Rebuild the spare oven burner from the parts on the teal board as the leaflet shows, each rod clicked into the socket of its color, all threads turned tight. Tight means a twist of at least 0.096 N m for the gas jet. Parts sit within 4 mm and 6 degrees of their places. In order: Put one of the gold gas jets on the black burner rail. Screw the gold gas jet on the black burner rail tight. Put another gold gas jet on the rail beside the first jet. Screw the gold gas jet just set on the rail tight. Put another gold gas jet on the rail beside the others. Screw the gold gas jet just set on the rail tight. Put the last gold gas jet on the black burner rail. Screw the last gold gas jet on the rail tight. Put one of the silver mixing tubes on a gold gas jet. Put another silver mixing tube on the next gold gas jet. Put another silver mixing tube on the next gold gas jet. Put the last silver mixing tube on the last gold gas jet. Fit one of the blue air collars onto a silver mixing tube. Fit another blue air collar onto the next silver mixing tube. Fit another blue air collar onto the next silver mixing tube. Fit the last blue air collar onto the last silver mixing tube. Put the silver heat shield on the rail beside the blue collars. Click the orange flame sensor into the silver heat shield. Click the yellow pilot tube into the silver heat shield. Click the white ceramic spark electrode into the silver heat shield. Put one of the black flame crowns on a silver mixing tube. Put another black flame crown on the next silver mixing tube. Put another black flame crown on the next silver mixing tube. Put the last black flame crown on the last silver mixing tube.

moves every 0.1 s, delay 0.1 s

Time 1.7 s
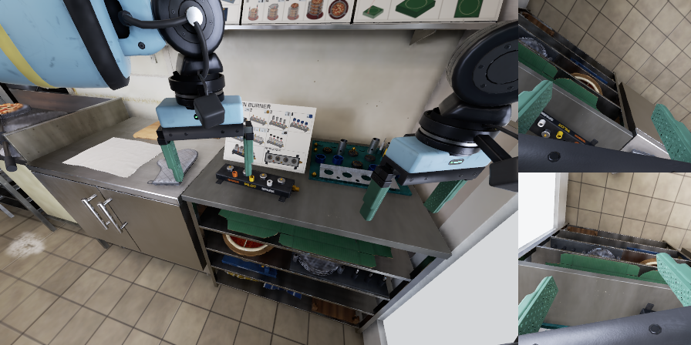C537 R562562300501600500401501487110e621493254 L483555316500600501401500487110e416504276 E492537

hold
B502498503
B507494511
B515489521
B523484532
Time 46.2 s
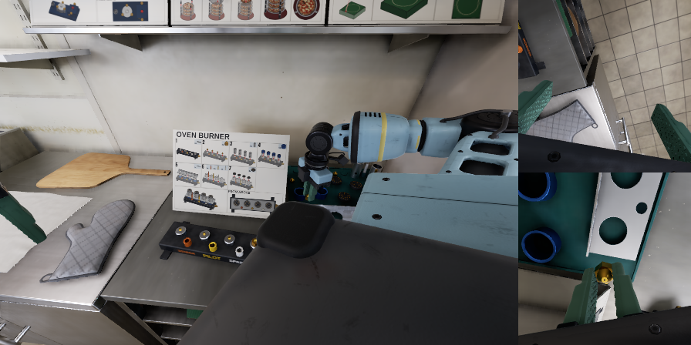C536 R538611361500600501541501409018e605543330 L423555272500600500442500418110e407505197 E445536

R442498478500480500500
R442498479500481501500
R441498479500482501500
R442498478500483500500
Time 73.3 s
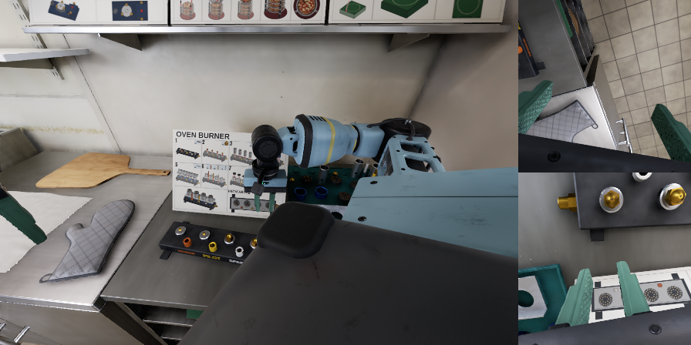C536 R512607349500600496401499488028e591548343 L423555272500600501442500418110e407505197 E445536

R547501528499463499500e529484478
R546501528499463499500e523487480
R546500530499461499500e517488483
R545501530499461498503
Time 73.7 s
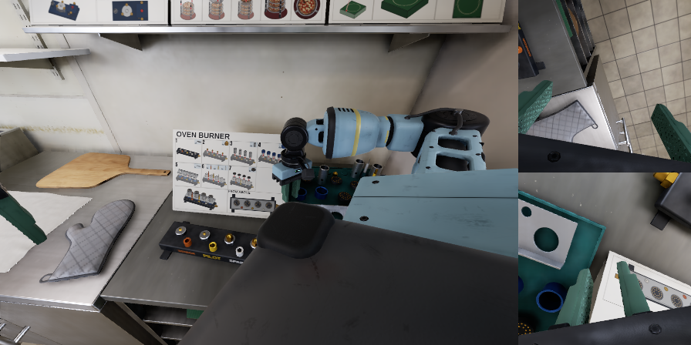C536 R533607361503600494422499437028e602541334 L423555272500600501442500418110e408505197 E445536

R544501531499461498500
R544501533499460498500
R543500535500461497500
R543501537501461497500
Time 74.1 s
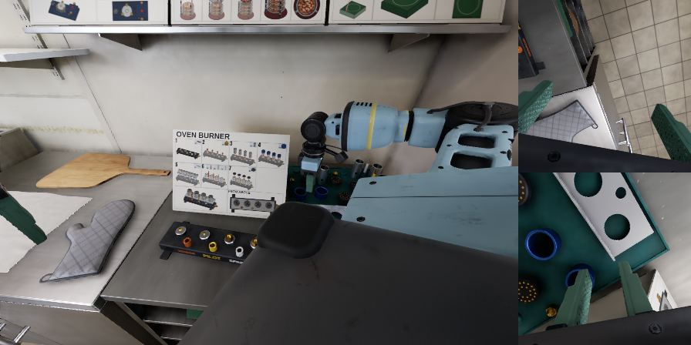C536 R552608375509600496471499404031e606538329 L423555272500600501442500418110e408505197 E445536

R541501539501461498500e503501497
R541500541501460498500e501504500
R540501544501460498500
R538504547501462497500
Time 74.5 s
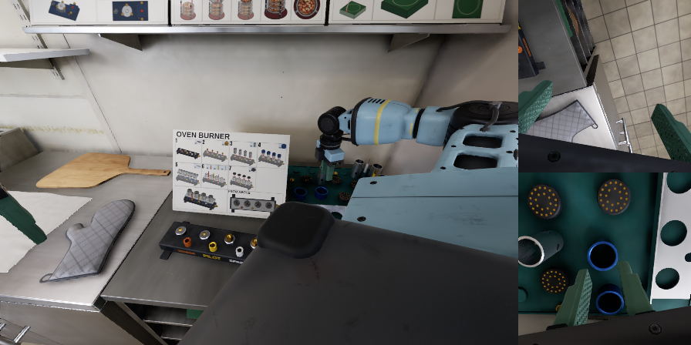C536 R570608393512599504529500404031e606538329 L423555272500600501442500418110e407505197 E445536

R535508548502464498500
R533512549502466498500
R528518544502471498500
R521523537502476499500
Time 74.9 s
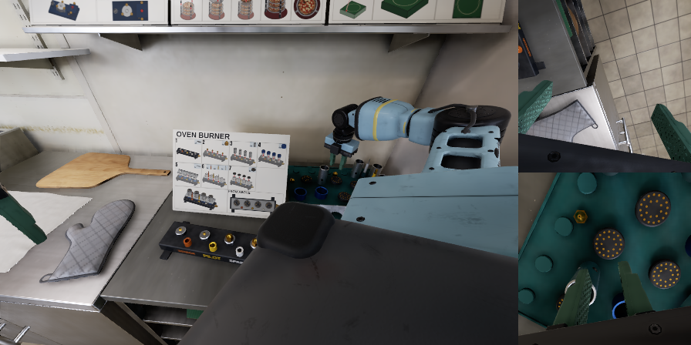C536 R586612414511599511573500432031e600544336 L423555272500600501442500418110e408505197 E445536

R513525527502484499500
R507526518
R503523509
R501518504
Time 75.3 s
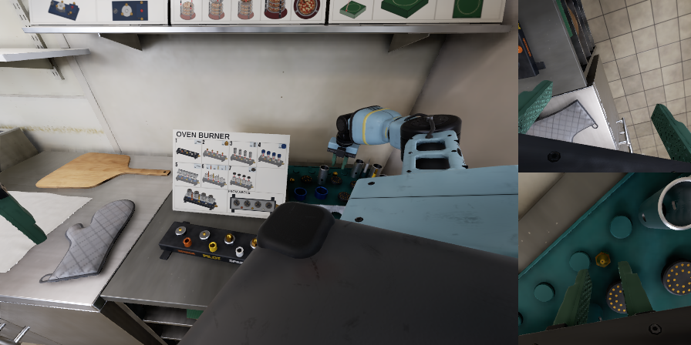C536 R591623424509599515584500446031e593550342 L423555272500600501442500418110e408505197 E445536

R500510501
R499504500
hold
hold
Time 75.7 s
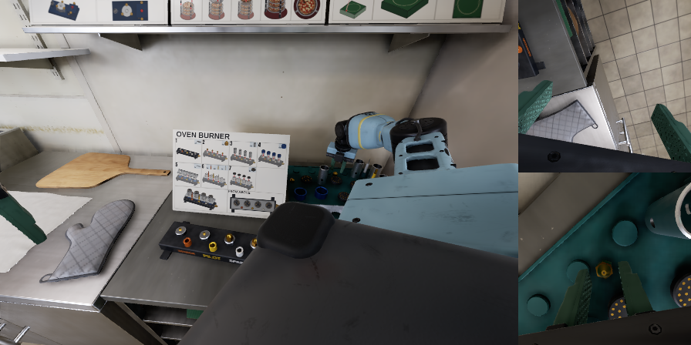C536 R592627424509598515584500446031e592551342 L423555272500600501442500418110e408505197 E445536

R499504500
R499508500
R499511501
R500511501
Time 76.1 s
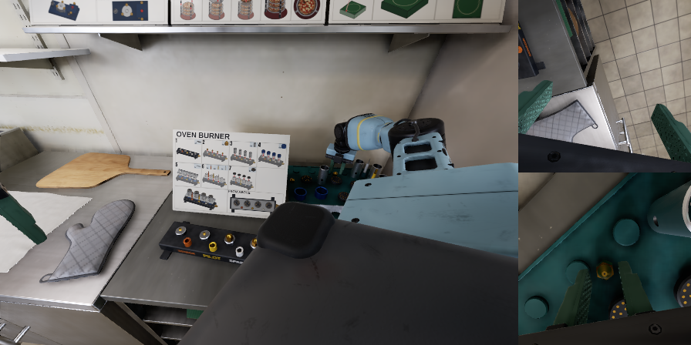C536 R591630424509598515584501446031e591552343 L423555272500600500442500418110e408505197 E445536

R500508500
R500504500
hold
hold
R500500500500500500469
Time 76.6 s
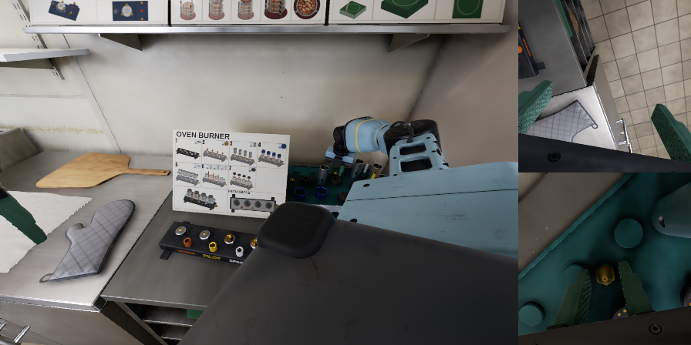C536 R591632425509598515584501446031e590552344 L423555272500600501442500418110e408505197 E445536

hold
hold
hold
hold
hold
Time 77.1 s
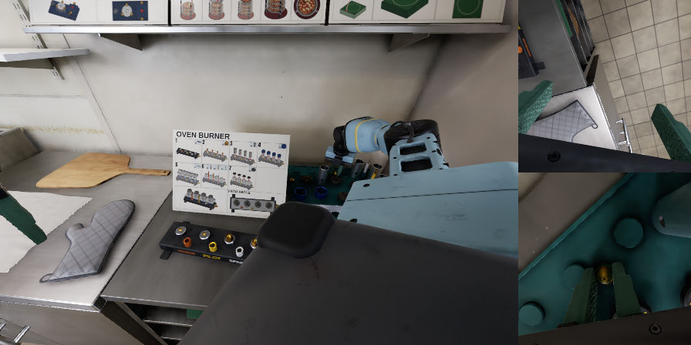C536 R591632424509598515584501446018e590552343 L423555272500600500442500418110e408505197 E445536

R500490499
R499478498
R496467493500499500500
R492463485
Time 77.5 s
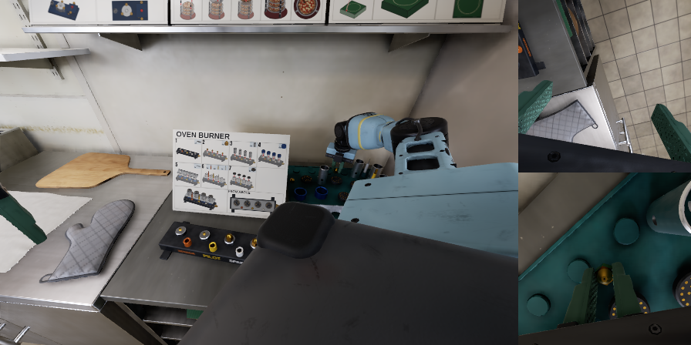C536 R590623423509598515585500447018e594549341 L423555272500600500442500418110e408505197 E445536

R486465474499499501500e526483478
R480471464499498501500e527482475
R474480457499497500500e525481473
R469487452499496500500
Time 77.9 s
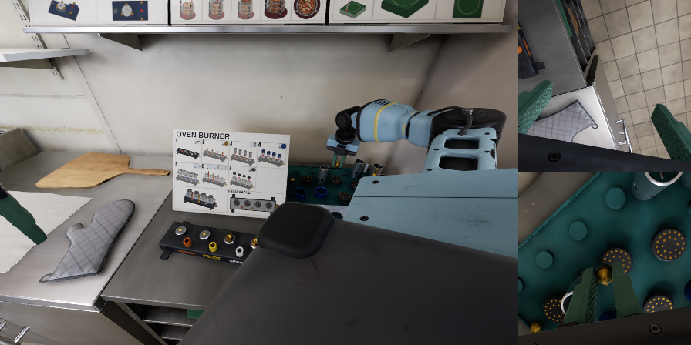C536 R582610409509598516586500449018e605540330 L423555272500600500442500418110e407505197 E445536

R465494450499496501500
R463498449499496501500
R461499451499496501500
R458500453499496501500e504497493
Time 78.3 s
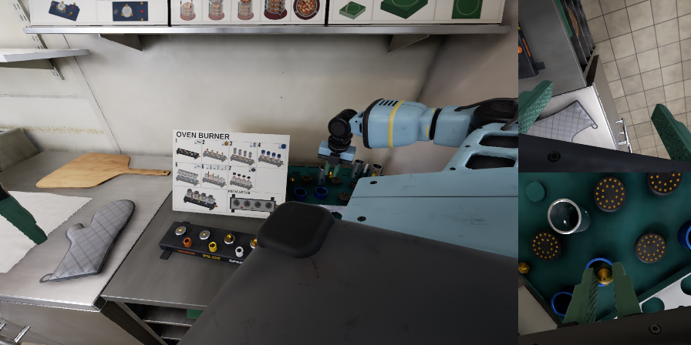C536 R567608387508598517589501455018e611534322 L423555272500600500442500418110e407505197 E445536

R456500455499496501500e500502500
R454500457499495500500e496503506
R452500459499495500500e491506514
R450500461499495500500e486511521
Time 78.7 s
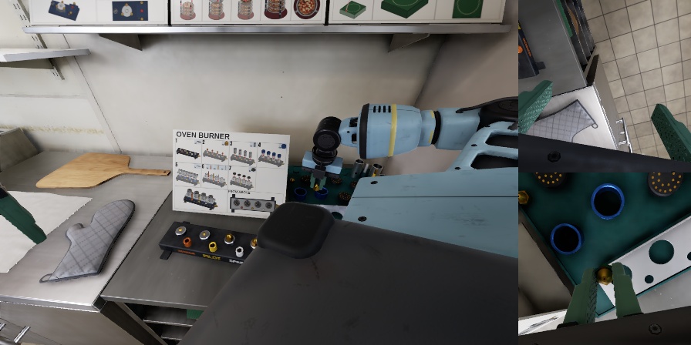C536 R547608368507598517592500461018e610535324 L423555272500600500442500418110e408505197 E445536

R448499465499495501500e480515527
R447500466499496501500e471521533
R446499469499496500500
R445499472499495500500
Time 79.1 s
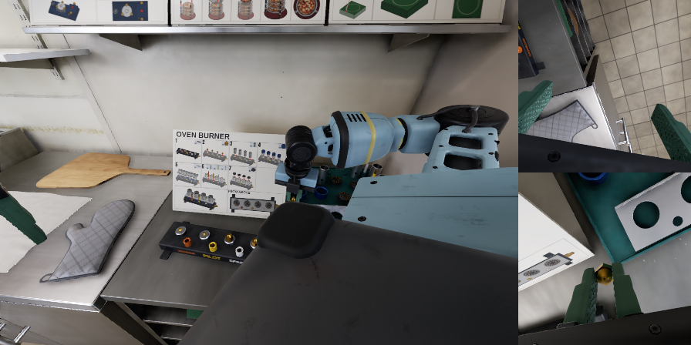C536 R524607353505598517595501467018e597544338 L423555272500600500442500418110e407505197 E445536

R444500475499495500500
R442500477500496500500
R441500480500496500500
R441500482500496500500
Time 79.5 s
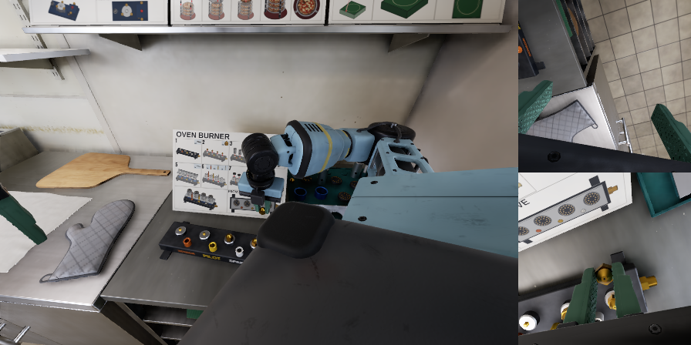C536 R499607343504598517596500474018e571559352 L423555272500600500442500418110e408505197 E445536

R441502485500496501500e433521512
R441504487500496501500
R446507490500497500500
R453511492500498500500e453505498
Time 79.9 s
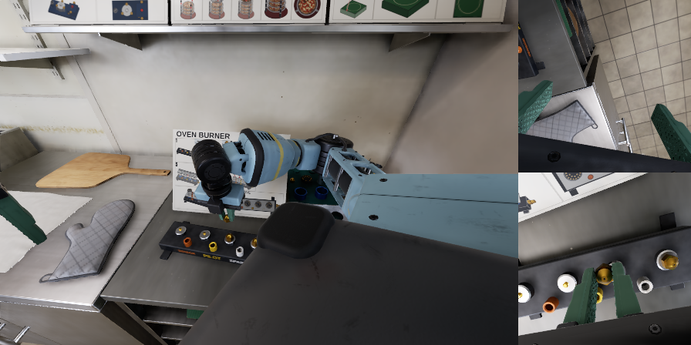C536 R474608338503599517598500479018e544567355 L424555272500600500442500418110e408505197 E445536

R464515495500498501500e467500497
R474518498e478504496
R485519499
R494516499
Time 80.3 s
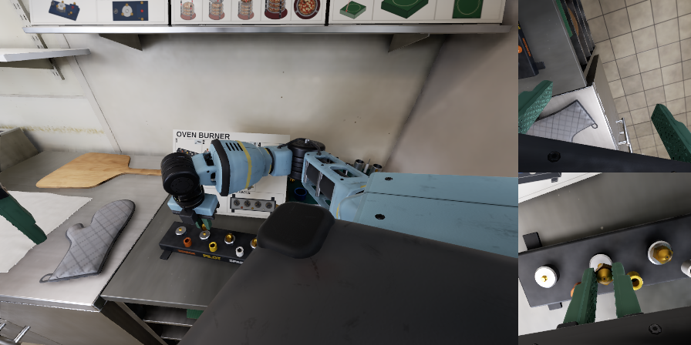C536 R462615336503599517598501480018e532569354 L423555272500600500442500418110e408505197 E445536

R499508500
R500503500
hold
hold
hold
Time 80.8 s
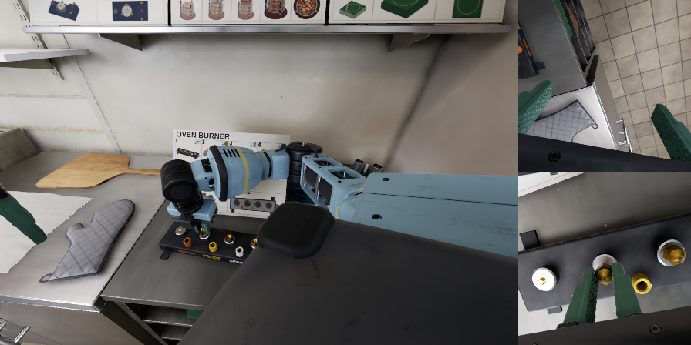C536 R461618336502599517598501480018e532570353 L423555272500600500442500418110e408505197 E445536

R501501500
R500503501
R500505501
R500505501
R500505500501500500500
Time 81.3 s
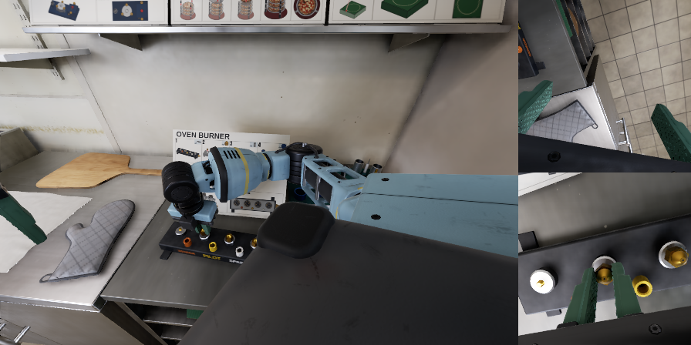C536 R461619337502599517598501480018e532571353 L423555272500600500442500418110e408505197 E445536

R500505500
R500500500500500500500
hold
hold
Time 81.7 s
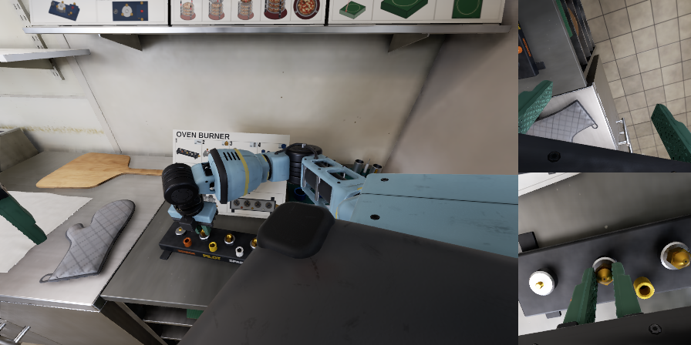C536 R461620337502598517598501480018e532571353 L423555272500600500442500418110e408505197 E445536

hold
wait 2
R501500500500500500510
hold
hold
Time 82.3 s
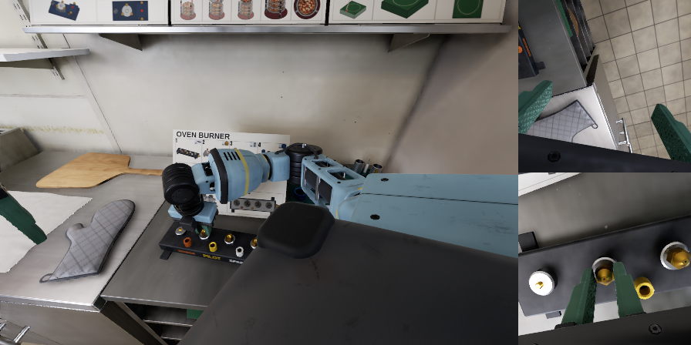C536 R461620337502598517598501480028e533571353 L423555272500600500442500418110e408505197 E445536

hold
R500500500499500500500
R499501500492500501500
R499503499484499503500
R500503500486484502500
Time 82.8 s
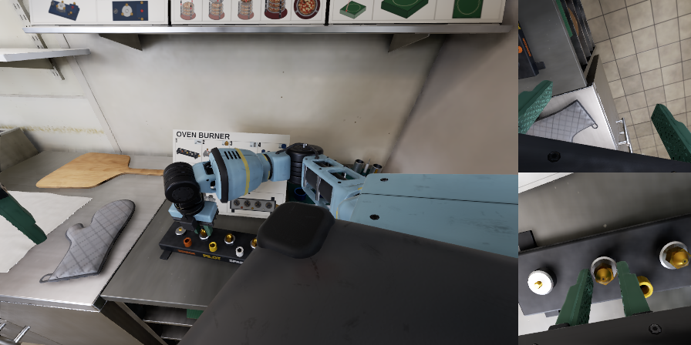C536 R461620337501600509598501481028e535572354 L423555272500600501442500418110e408505197 E445536

R500501500494466500500
R500499499499457500500
R500500499500455501500
R500500500500454501500
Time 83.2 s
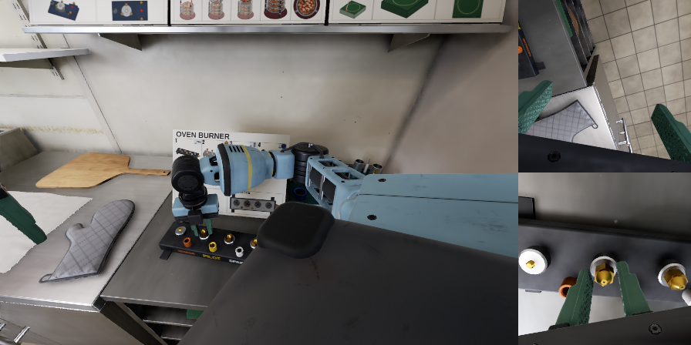C536 R461621336499600500595501531028e537571354 L423555272500600501442500418110e408505197 E445536

R500500501500455500472
R500500500500469500500
hold
hold
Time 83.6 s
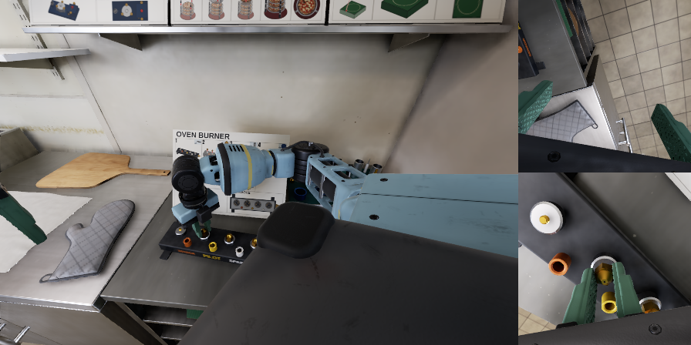C536 R461621336499600500566501575018e537570354 L423555272500600500442500418110e408505197 E445536

R501500500500500500500
hold
hold
R501500500500522500500e500498500
R501500500500544500500
